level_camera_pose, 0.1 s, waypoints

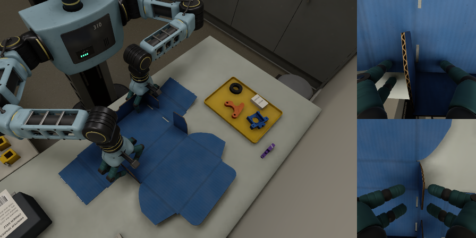R -121 677 226, 15 98 -11, -63 1 -78, 32, tips 19 -24 109, 19 24 109, -19 24 109, -19 -24 109. L -95 724 512, 1 100 -1, -63 -1 -77, 83, tips 18 49 130, 19 -51 130, -19 -47 132, -19 47 132. Base. Camera 739, 5 86 51, 100 -6 0
R470669307515598489437501422032t500500500i500500500m500500500r500500500 L476681378501600499437499423083t500500500i500500500m500500500r500500500 B500500500

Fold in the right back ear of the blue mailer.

R470669306515598489437501422032t500500501i500500501m500500501r500500501 L476683378499600499437499422068t501499501i500504501
